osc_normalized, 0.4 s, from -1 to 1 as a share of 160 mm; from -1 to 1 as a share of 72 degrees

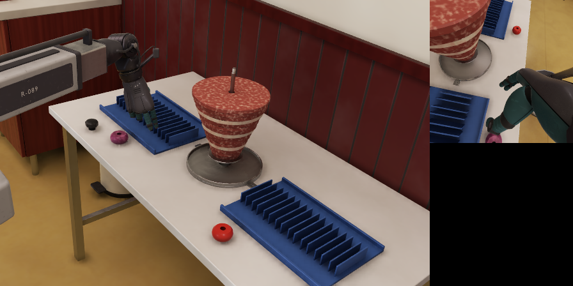R 667 -58 162, 51 21 -83, -49 -72 -48, 75, tips 15 3 122, 24 92 122, 6 93 123, -9 31 78, -18 32 71. Base. Camera -418 -869 886, 76 40 -52, 51 -86 7

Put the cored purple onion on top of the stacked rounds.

[0.094, 0.474, -0.291, -0.150, 0.206, 0.200, -0.62, 0.000, 0.000, 0.000, 0.000, 0.000, 0.000, 0.000, 0.000, 0.000, 0.000, 0.000, 0.000, 0.000, 0.000, 0.000, 0.000, 0.000, 0.000]
